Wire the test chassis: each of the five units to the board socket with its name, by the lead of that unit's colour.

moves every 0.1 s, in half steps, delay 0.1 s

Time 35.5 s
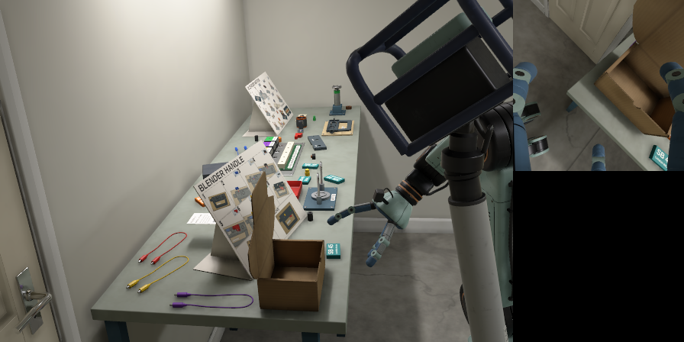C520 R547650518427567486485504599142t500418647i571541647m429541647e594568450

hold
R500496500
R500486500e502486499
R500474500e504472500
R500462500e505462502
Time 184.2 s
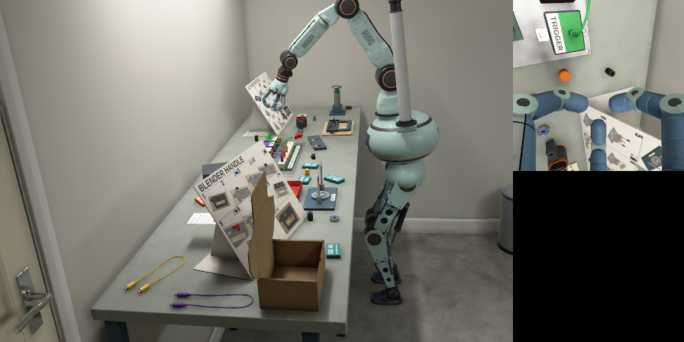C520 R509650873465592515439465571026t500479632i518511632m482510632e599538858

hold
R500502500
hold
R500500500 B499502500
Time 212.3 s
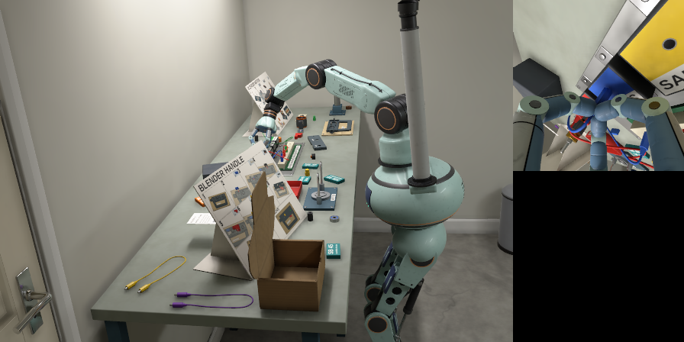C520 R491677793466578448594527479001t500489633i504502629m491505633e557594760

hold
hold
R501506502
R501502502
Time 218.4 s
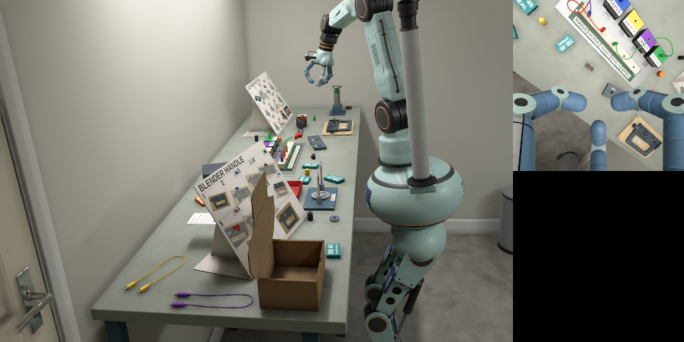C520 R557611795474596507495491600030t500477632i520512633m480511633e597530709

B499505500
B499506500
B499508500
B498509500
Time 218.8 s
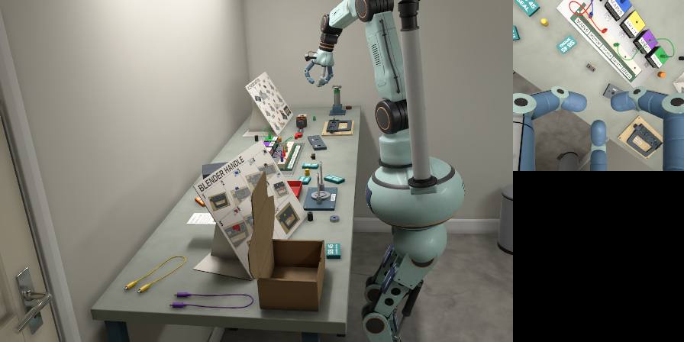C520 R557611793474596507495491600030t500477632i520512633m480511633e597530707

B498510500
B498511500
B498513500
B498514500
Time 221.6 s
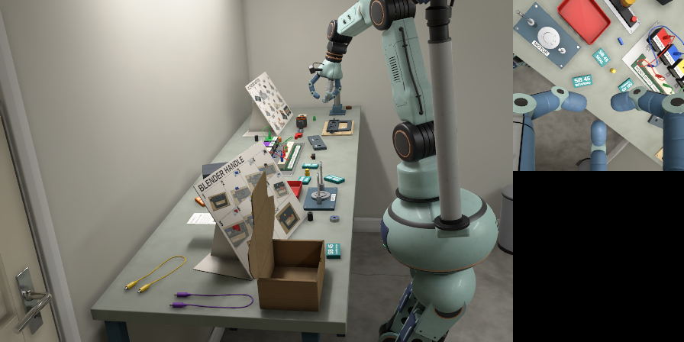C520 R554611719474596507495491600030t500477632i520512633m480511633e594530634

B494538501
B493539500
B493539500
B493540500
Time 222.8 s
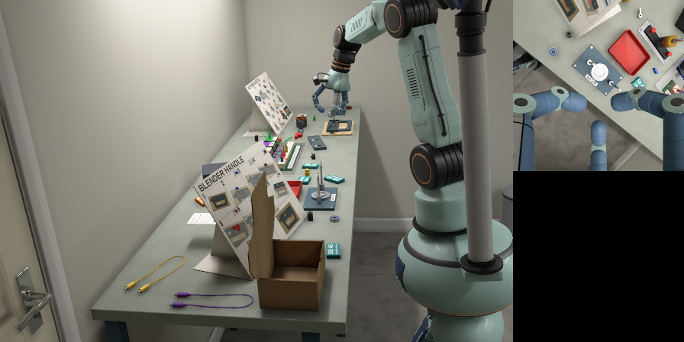C520 R551611666474596507495491600030t500477632i520512633m480511633e592530581

B493542500
B493542500
B493541500
B493541500
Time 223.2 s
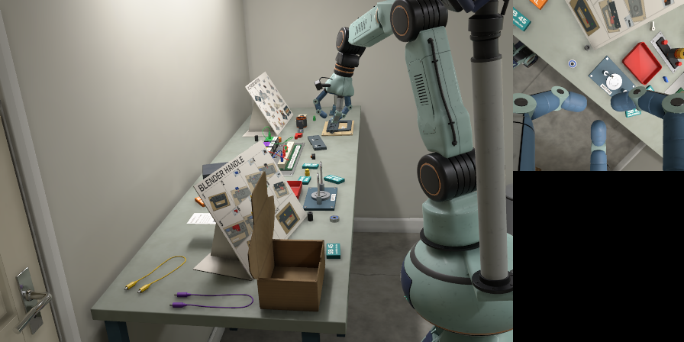C520 R551611648474596507495491600030t500477632i520512633m480511633e592530562

B493541500
B493540500
B493541500
B493541500
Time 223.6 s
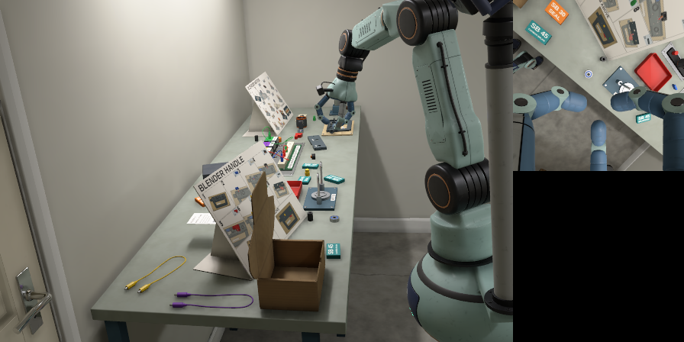C520 R550611630474596507495491600030t500477632i520512633m480511633e591530544

B493541500
B494540500
B494539500
B493538500
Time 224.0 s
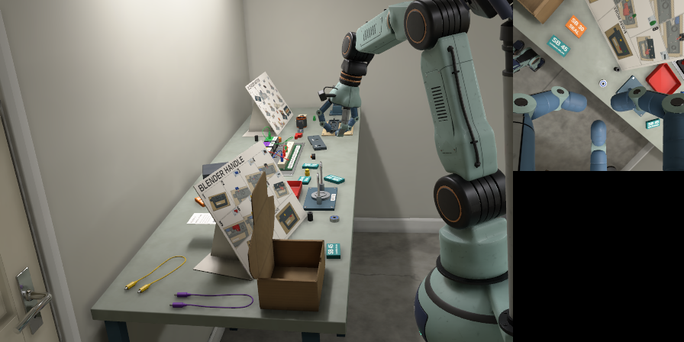C520 R549611610474596507495491600030t500477632i520512633m480511633e590530522

B493537500
B494538500
B494537500
B494537500
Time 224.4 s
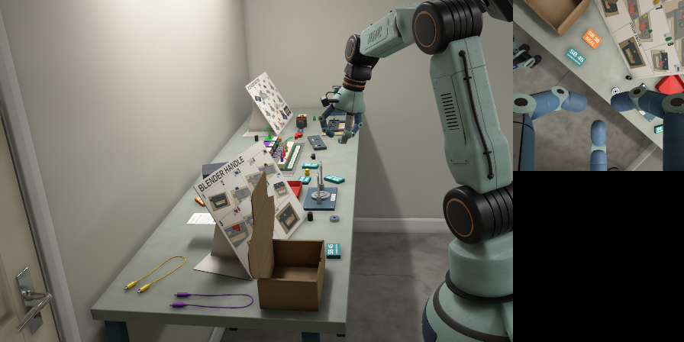C520 R549611593474596507495491600030t500477632i520512633m480511633e589530506

B494537500
B494536500
B494534500
B494534501
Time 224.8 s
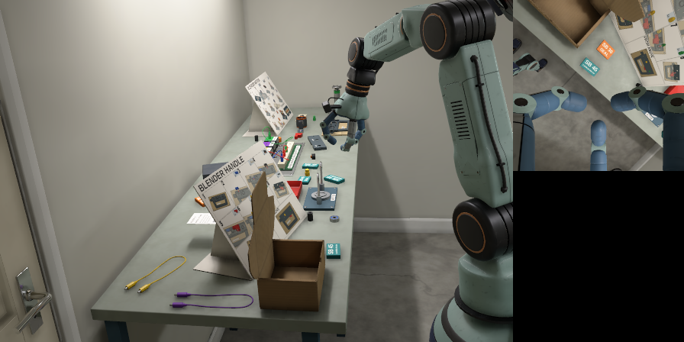C520 R548611579474596507495491599030t500477632i520512633m480511633e589530494

B494533501
B495531500
B495530499
B495531500
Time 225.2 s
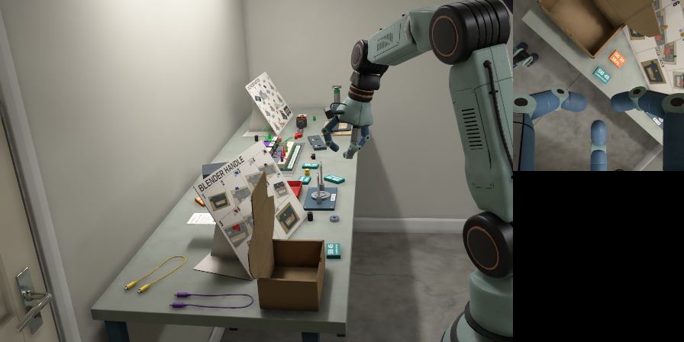C520 R547611564474596507495491599030t500477632i520512633m480511633e588530479

B495530500
B495529500
B495527500
B496526500
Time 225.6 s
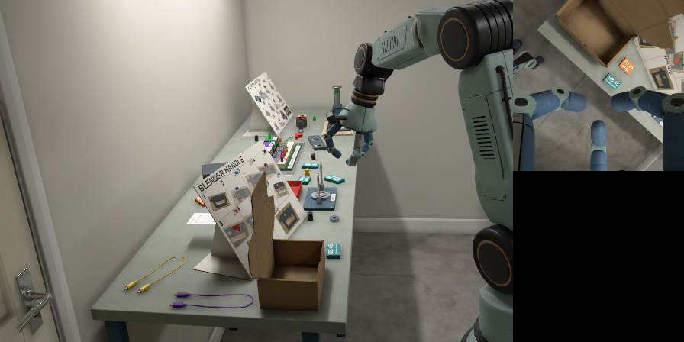C520 R547611551474596507495491599030t500477632i520512633m480511633e588530466

B496525500
B496524500
B496522500
B496522500
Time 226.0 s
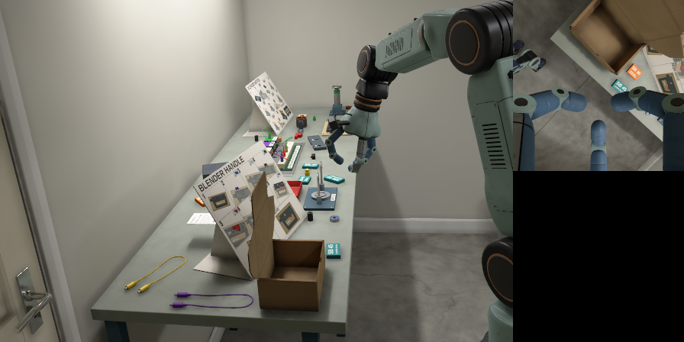C520 R546611539474596507495491599030t500477632i520512633m480511633e587530453

B496520500
B497519500
B497518500
B497517500
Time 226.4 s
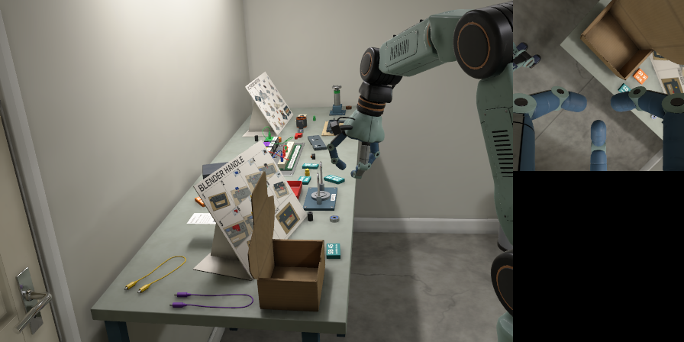C520 R546611530474596507495491599030t500477632i520512633m480511633e587530444

B498515500
B498514500
B498513500
B498511500
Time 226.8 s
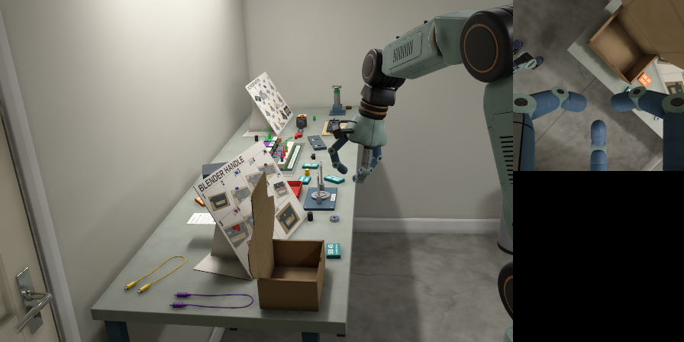C520 R546611525474596507495491599030t500477632i520512633m480511633e587530439

B498510500
B498509500
B499508500
B499506500
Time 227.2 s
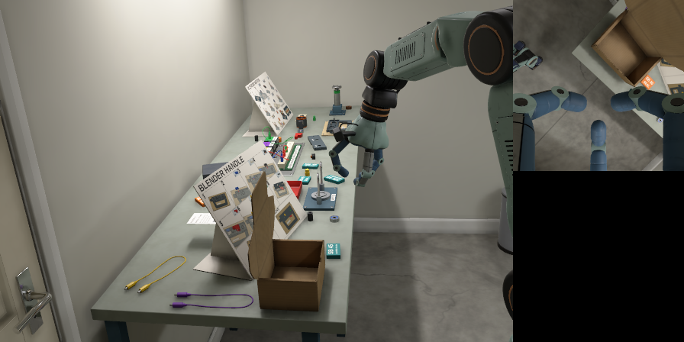C520 R546611520474596507495491600030t500477632i520512633m480511633e587530434

B499505500
hold
B500502500
hold
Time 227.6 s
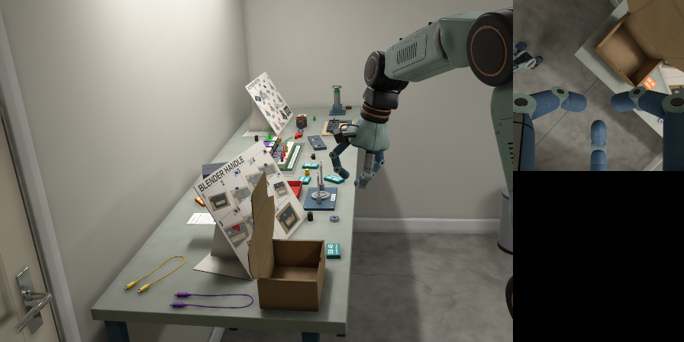C520 R546611518474596507495491599030t500477632i520512633m480511633e587530433

B505500500
B512500500
B520501500
B528501500
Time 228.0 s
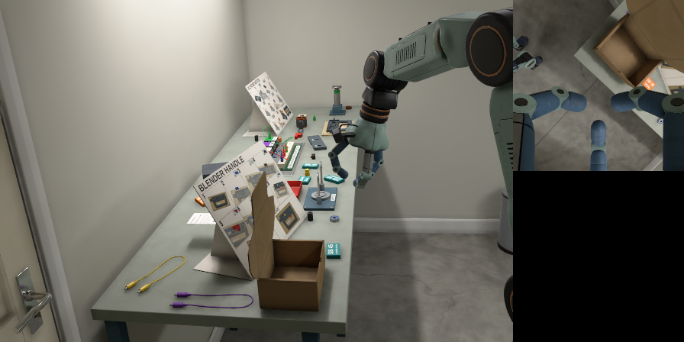C520 R544611518473596507495491599030t500477632i520512633m480511633e585530433

B535501500
B541501500
B547501500
B552501500
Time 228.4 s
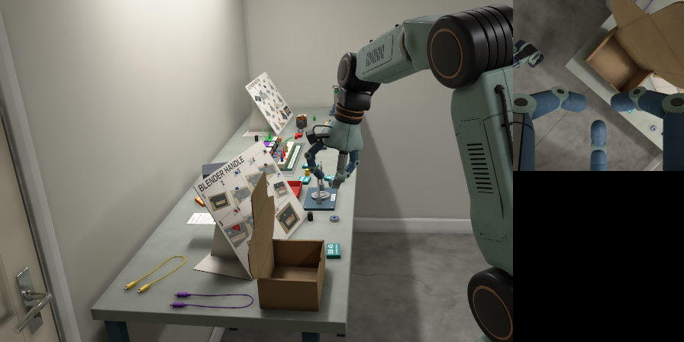C520 R530611521473596507495491599030t500477632i520512633m480511633e570530435

B558501500
B562502500
B566502500
B569502500
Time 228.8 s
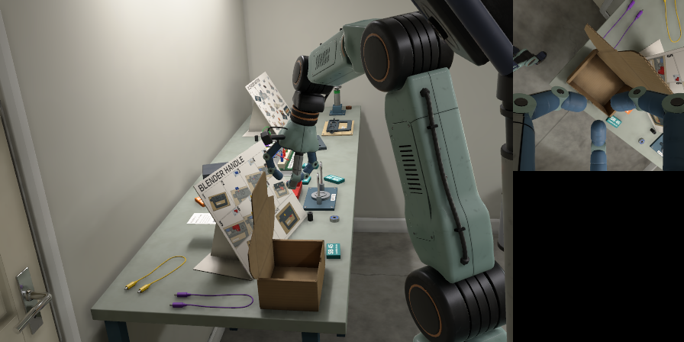C520 R502611526473596507495491600030t500477632i520512633m480511633e539530441

B570502500
B571502500
B571501500
B571501500
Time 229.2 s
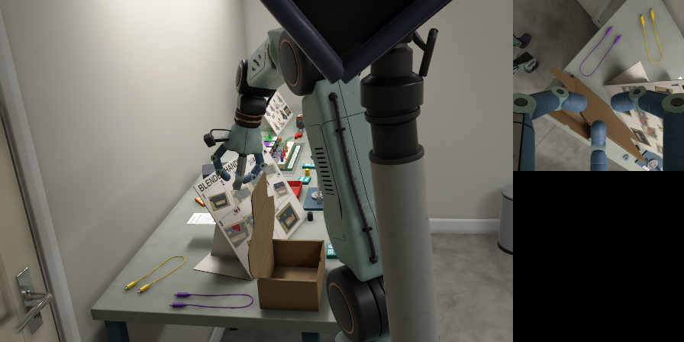C520 R475611530474596507495491600030t500477632i520512633m480511633e516530445

B571502500
B568502500
B565502499
B561502499
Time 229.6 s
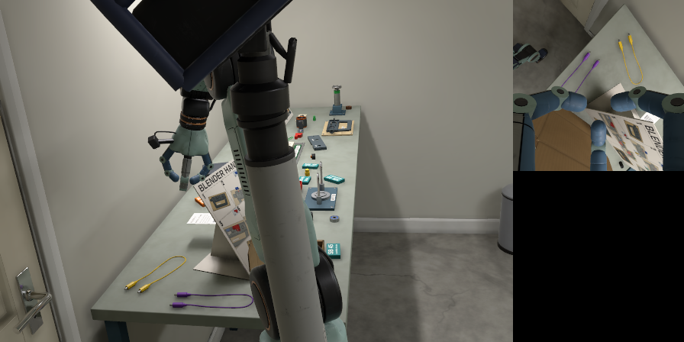C520 R445611536474596507495491600030t500477632i520512633m480511633e486530451

B557501500
B553501500
B548501500
B542501500
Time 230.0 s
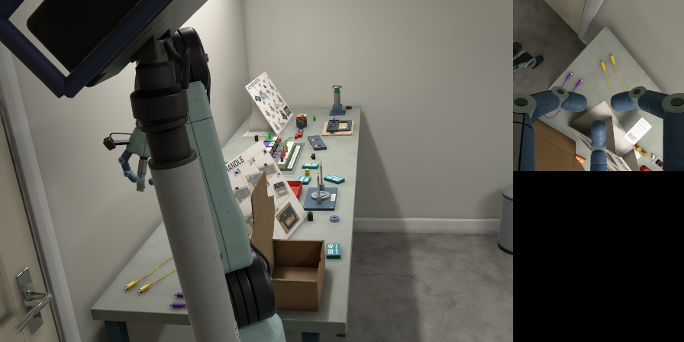C520 R420611541474596507495491600030t500477632i520512633m480511633e461530455

B535501500
B528501500
B520501500
B513500500
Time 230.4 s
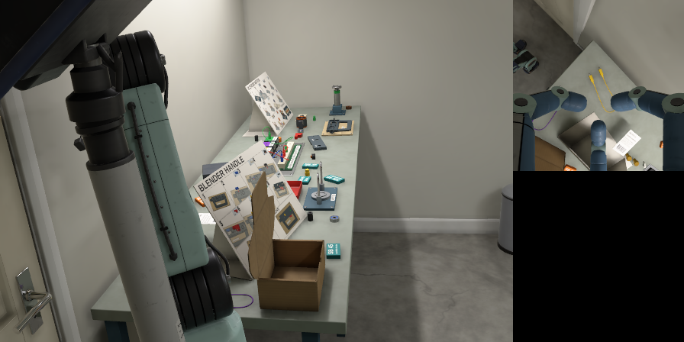C520 R404611544474596507495491600030t500477632i520512633m480511633e446530458

hold
hold
hold
hold
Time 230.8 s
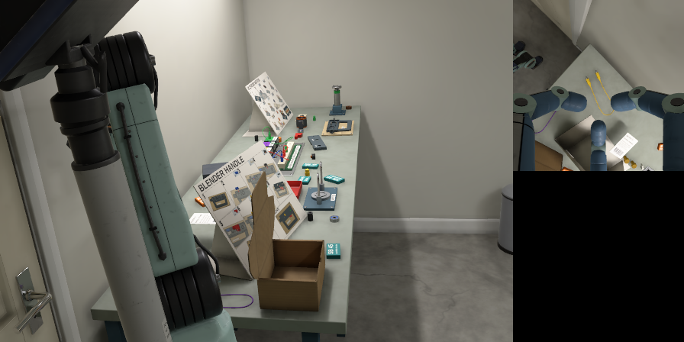C520 R402611544474596507495491600030t500477632i520512633m480511633e443530459

hold
hold
hold
hold
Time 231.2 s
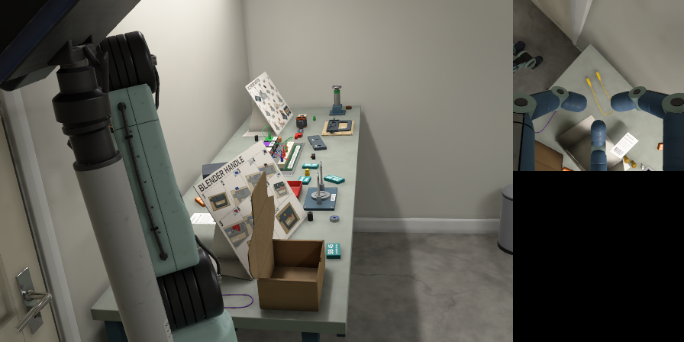C520 R402611544474596507495491600030t500477632i520512633m480511633e443530459

R505502502502494499500
R509504505504486498500
R514510507504476498500
R518516510504468498500
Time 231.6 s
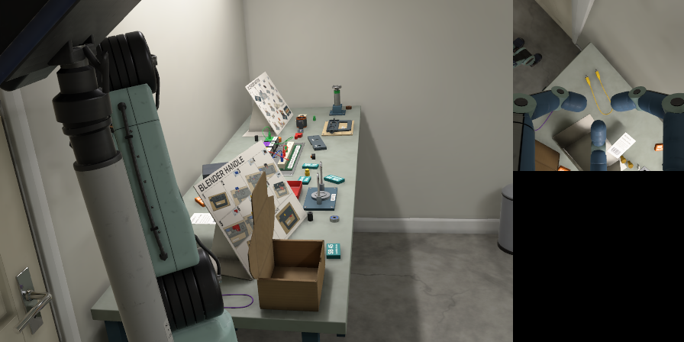C520 R403612545474596507488490599030t500477632i520512633m480511633e443530460

R519520513505462496500
R517524514503462497500
R516528515502462499500
R514534516500462500500
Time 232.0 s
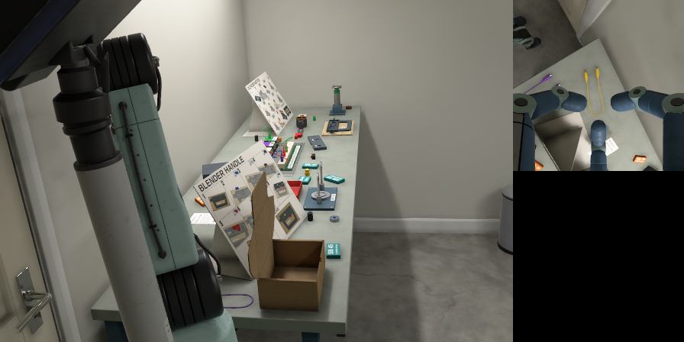C520 R407616547474597502461488591030t500477632i520512633m480511633e442532466

R509536516500462500500
R507538516498462501500
R506542517496462502500
R504546518495462502500
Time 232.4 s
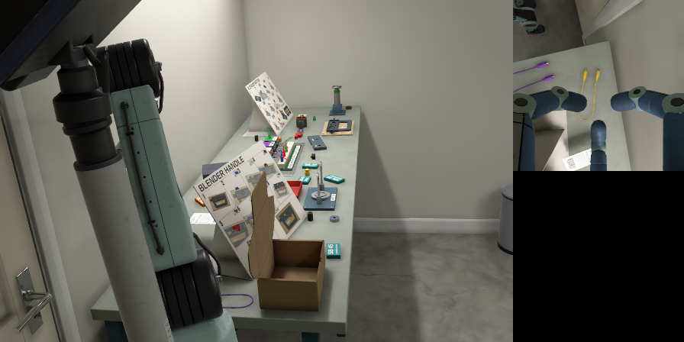C520 R409624550474596493437488577030t500477632i520512633m480511633e441536475

R503550521493460503500
R500552520494462505500
R498556521493464508500
R498556519491464509500
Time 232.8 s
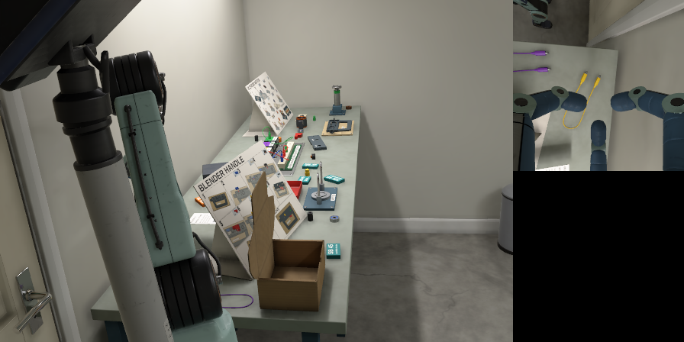C520 R410634554475595482419489558030t500477632i520512633m480511633e440541485

R496560520491464509500
R497564521492464510500
R495568522491464513500
R494570520489466514500
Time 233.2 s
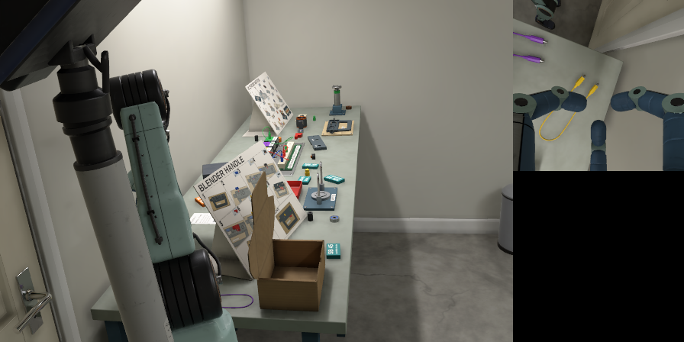C520 R409646558475591469407487535030t500477632i520512633m480511633e438552499

R491576519487468515500
R491582519488468517500
R491592519488470517500
R493590519490474516500
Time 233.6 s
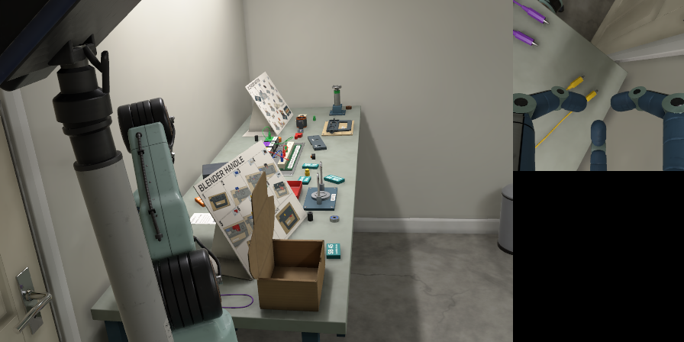C520 R408663561474585453403478512030t500477632i520512633m480511633e436570514

R494576511494484511500
R496554506498492505500
R498528501
hold
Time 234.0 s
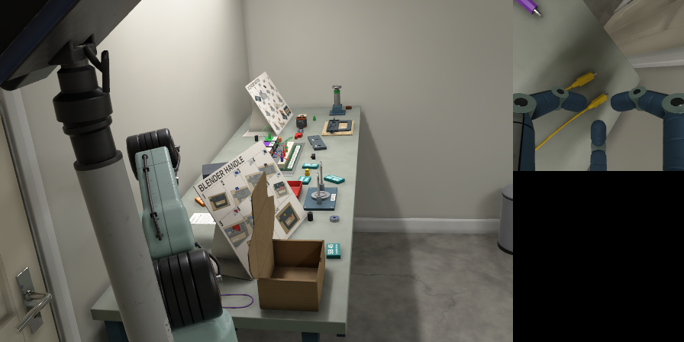C520 R406679564474580445405470501030t500477632i520512633m480511633e435587523

hold
R500498500500500500500
hold
hold
R488510497
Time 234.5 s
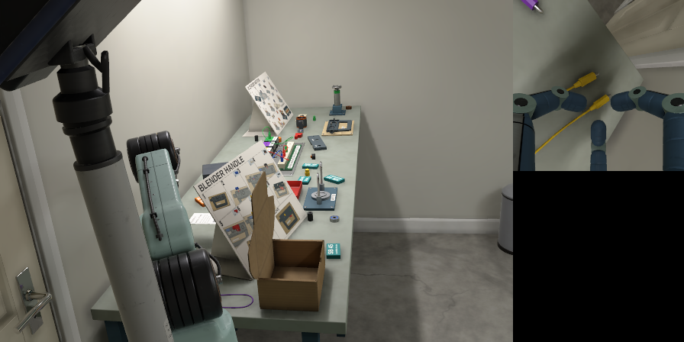C520 R406680564475580445405470500030t500477632i520512633m480511633e435588523

R473520495500498500500
R466530493
R468536493500498500500
R478538495
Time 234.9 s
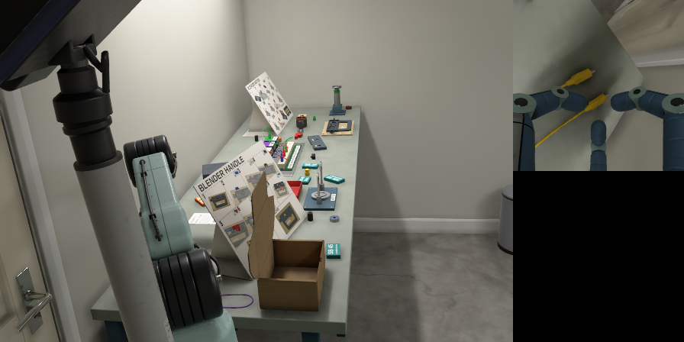C520 R402683563475580445405470499030t500477632i520512633m480511633e433591523

R488534497
R496524500
R498516501
R500508500
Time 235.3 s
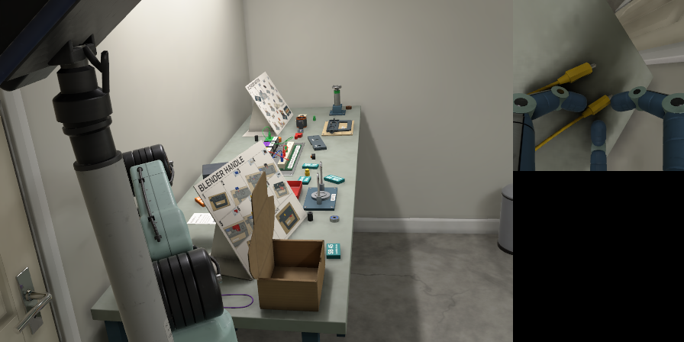C520 R398691562475580445405470499030t500477632i520512633m480511633e430597524

hold
hold
R500504500t500505501i495497500m505497500
R500506500
hold
